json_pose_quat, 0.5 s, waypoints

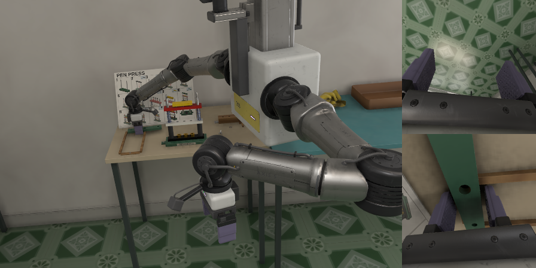R 378 -747 776, 0 0 -100, 18 98 0, 45. L 340 420 1049, 0 0 -100, 0 -100 0, 94. Base. Camera 545 1091 1628, -23 -86 -45, -95 30 -8
{"right": {"position": [0.378, -0.747, 0.776], "rotation": [0.001, -0.089, -0.996, -0.001], "gripper": 0.045}, "left": {"position": [0.340, 0.420, 1.049], "rotation": [0.000, 1.000, 0.000, 0.000], "gripper": 0.094}, "base": [0.000, 0.000, 0.000]}

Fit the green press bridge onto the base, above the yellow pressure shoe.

{"right": {"rotation": [0.005, -0.086, -0.996, -0.001], "gripper": 0.000}}
